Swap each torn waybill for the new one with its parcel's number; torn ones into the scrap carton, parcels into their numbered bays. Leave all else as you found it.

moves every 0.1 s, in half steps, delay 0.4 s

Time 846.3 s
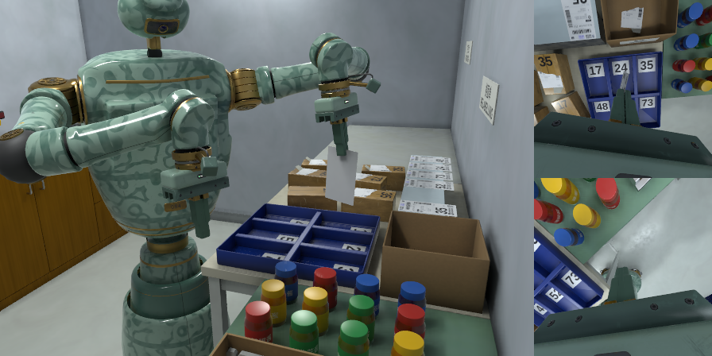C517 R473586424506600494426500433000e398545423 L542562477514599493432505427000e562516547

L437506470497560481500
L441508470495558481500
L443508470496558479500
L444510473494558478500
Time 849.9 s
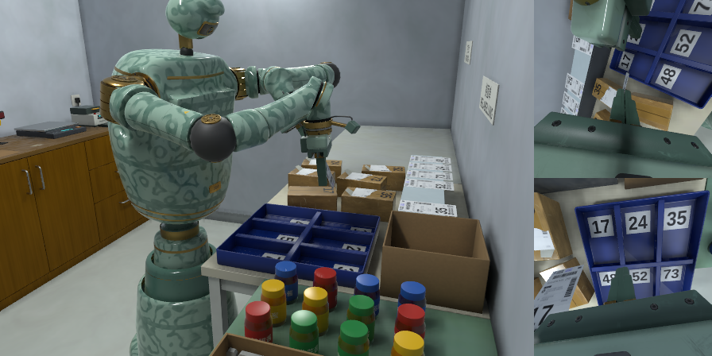C517 R537586499508600498480500402000e478545454 L535570530548582469418554517000e550525606

hold
hold
hold
hold
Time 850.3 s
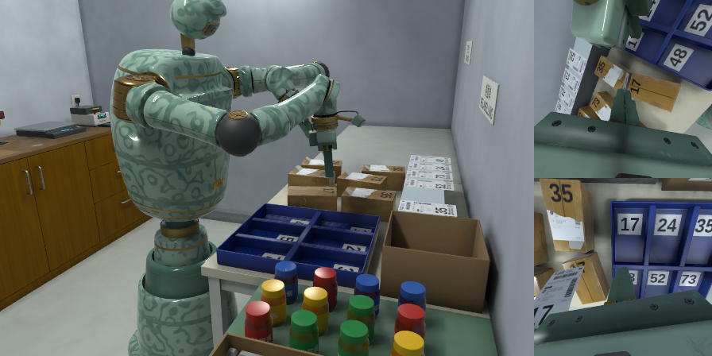C517 R543586514508600499490500400000e488545463 L537570544551582474417554509000e544525622

L500510500
L500522500
L502526501
L502522501
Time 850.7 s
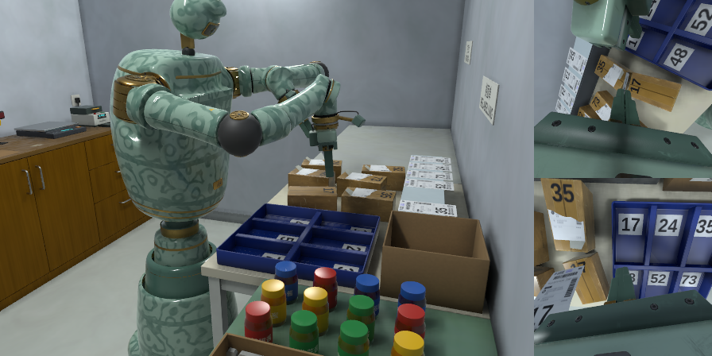C517 R543586513508600499490500400000e488545463 L537569544551582474417554509000e544525621

L500514500
hold
L499500502
hold
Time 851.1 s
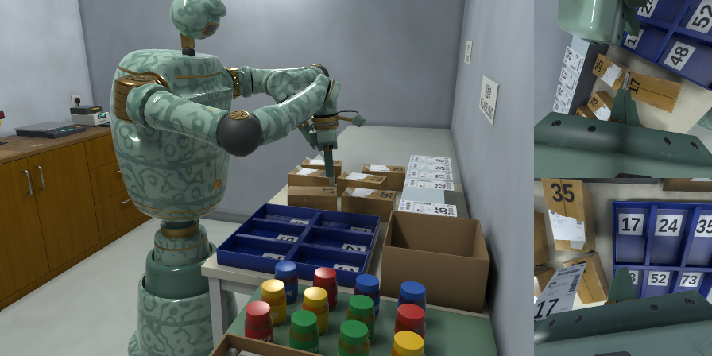C517 R543586513508600499490500400000e488545463 L537573544551582474417554509000e545528622

hold
hold
L499514502
L496528505500502500500
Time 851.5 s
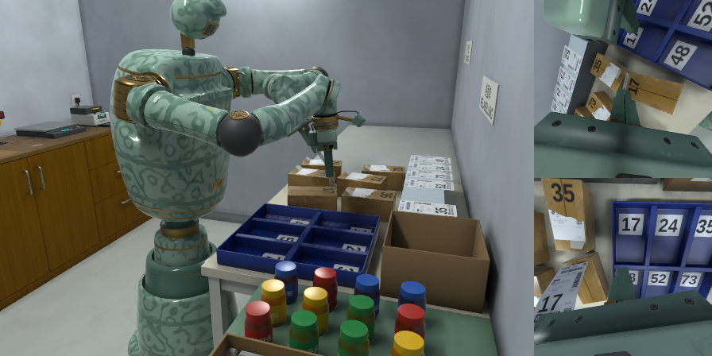C517 R543586513508600499490500400000e488545463 L537575544551582474417554509000e545530622

L483530506
L465528505
L460530503
R500502506499504502500 L462532504
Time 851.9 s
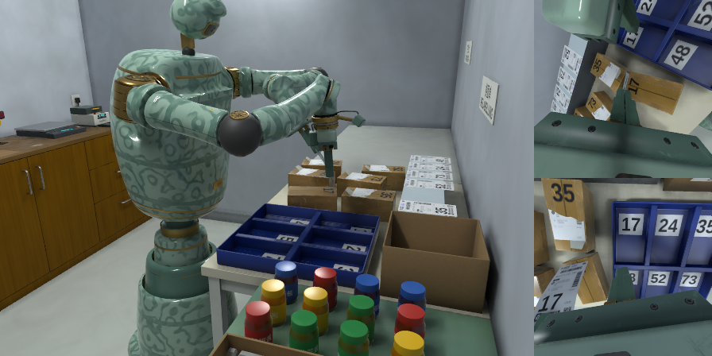C517 R543586513508600499490500400000e488545463 L537577544551582474416554509000e544531622

R505518541503518510500 L466536504
R508536577505534519500 L472540504
R510546593506540522500 L477542504
R509548594505536519500 L481542503
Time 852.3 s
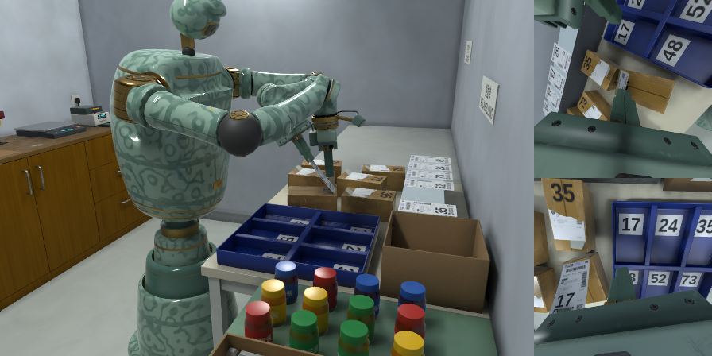C517 R543586513508600499490500400000e488545463 L532583545551582473417554509000e544535620

R504554590504524512500 L487542501
R501560582502512505500 L490538503
R499556551 L495522502
R498544521 L497506501500500500520
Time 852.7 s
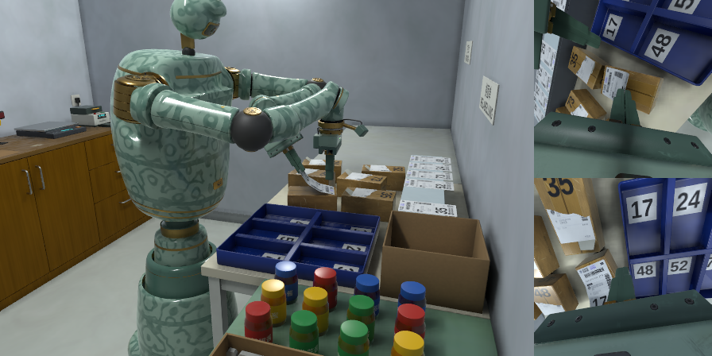C517 R544593527496600502469501405000e495545476 L525592546550582473416554509000e544540616

R500524504
hold
R500512500 L500498500
hold
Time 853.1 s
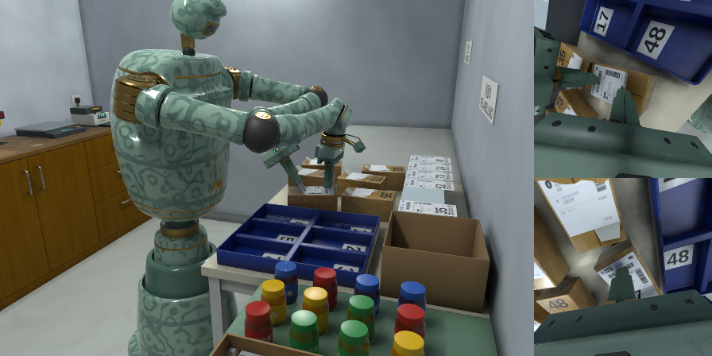C517 R545605544490599504458499409000e498551491 L523599546551582473417554509000e543546615

hold
L500496500
L488478502501500509500
L480462502501500518500
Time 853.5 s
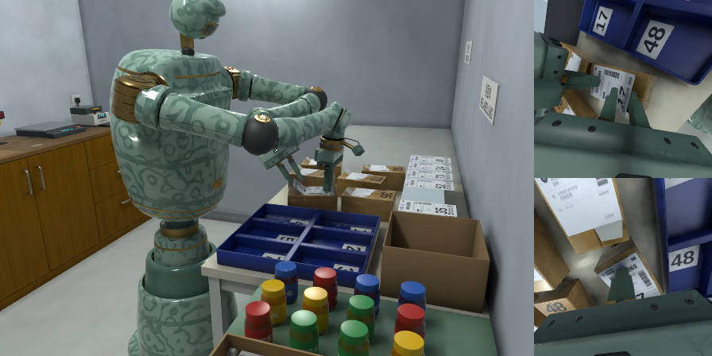C517 R545607544491600504458499409000e497552492 L523600546551582473417554509020e543547615

L482468501501500513500
L491484501500500504489
L502508501500500496500e499514497
L513530499500500494492
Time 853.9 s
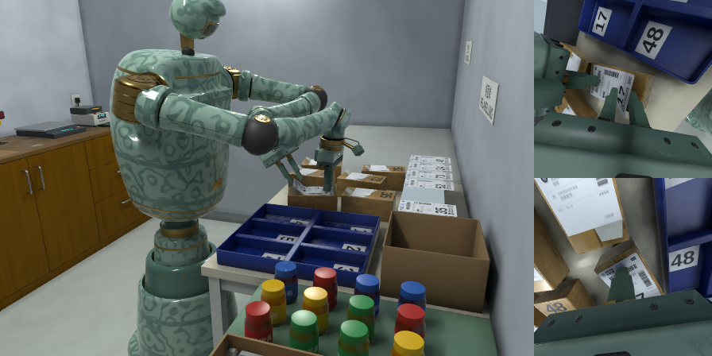C517 R545607544491600504458499409000e498552492 L522598546548583473415552509020e543545615

L524538499500500496500
L530534499
L524532499
L511528500
